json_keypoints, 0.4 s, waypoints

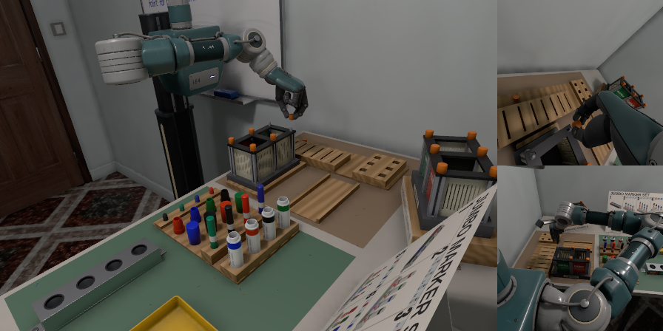R 501 4 175, 1 0 -100, 82 57 1, 8, tips 15 35 124, 24 58 125, 6 58 125, -10 43 57, -22 41 52. Base. Camera 1055 -723 490, -64 62 -46, 72 69 -8
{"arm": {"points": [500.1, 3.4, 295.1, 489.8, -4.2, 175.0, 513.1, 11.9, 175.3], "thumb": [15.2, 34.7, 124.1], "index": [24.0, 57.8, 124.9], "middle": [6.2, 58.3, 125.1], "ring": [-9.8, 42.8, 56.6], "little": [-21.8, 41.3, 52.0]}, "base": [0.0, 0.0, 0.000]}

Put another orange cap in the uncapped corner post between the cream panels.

{"arm": {"points": [501.9, -1.2, 281.1, 494.7, -6.7, 161.0, 511.1, 4.8, 161.2], "thumb": [15.6, 42.6, 122.0], "index": [23.1, 54.0, 123.6], "middle": [6.1, 54.7, 123.6], "ring": [-10.0, 42.3, 56.8], "little": [-21.5, 41.1, 52.2]}, "base": [0.1, 0.1, 0.000]}
